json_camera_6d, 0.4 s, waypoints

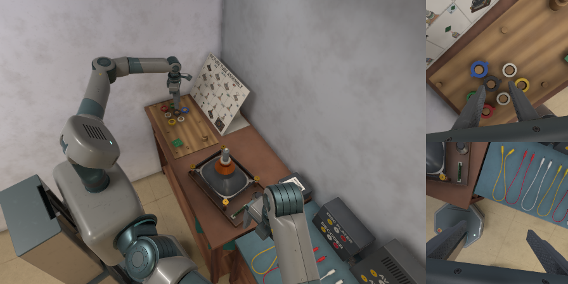R 146 293 759, -2 65 76, 63 60 -50, 128. L -210 -228 1546, -2 66 75, -6 75 -66, 49. Base. Camera 1144, 2 -65 -76
{"right": {"position": [0.146, 0.293, 0.759], "rotation": [0.779, -0.467, 0.418, 0.627, 0.600, -0.497], "gripper": 0.128}, "left": {"position": [-0.210, -0.228, 1.546], "rotation": [0.998, 0.058, -0.030, -0.063, 0.752, -0.656], "gripper": 0.049}, "base": [0.000, 0.000, 0.000]}

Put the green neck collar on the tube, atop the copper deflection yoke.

{"right": {"position": [0.146, 0.293, 0.759], "rotation": [0.779, -0.467, 0.418, 0.627, 0.600, -0.497], "gripper": 0.128}, "left": {"position": [-0.257, -0.250, 1.642], "rotation": [1.000, 0.025, 0.007, -0.014, 0.760, -0.650], "gripper": 0.049}, "base": [0.000, 0.000, 0.000]}
